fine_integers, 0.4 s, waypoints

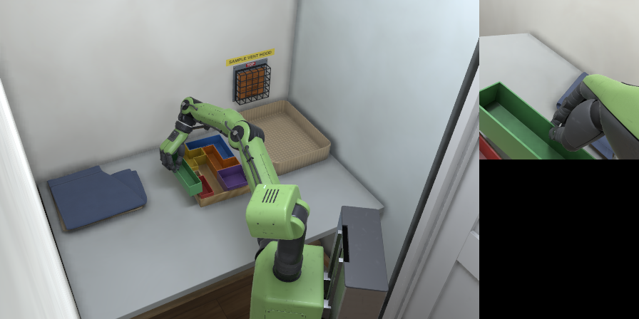R 457 -543 114, -4 14 -99, 65 76 8, 0, tips 17 41 123, 21 53 126, 5 50 124, -12 47 121. Base. Camera 97 751 1305, 8 -75 -65, -99 -12 2
45737,-54278,11395,-10537,-28602,-1775,0,1710,4115,12320,2127,5307,12552,471,5024,12449,-1207,4736,12107,0,0,0

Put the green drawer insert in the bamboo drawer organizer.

45073,-54814,11271,-10338,-28662,-1720,48,1910,7515,10320,1864,2823,11236,453,4009,11853,-1147,4447,11959,0,0,2
